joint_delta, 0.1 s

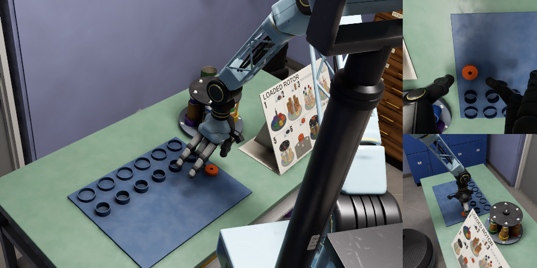R joints 9 48 21 109 -34 28 -82, 677 74 941, 0 0 -100, -46 89 0, 70, tips 0 -48 175, 30 125 157, 0 46 178, -30 125 157. Torso joints 665. Camera -465 525 2007, 74 -26 -62, -25 -96 10

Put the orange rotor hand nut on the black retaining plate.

R492513493493496500504494t500505500i500500500m500495500r500500500
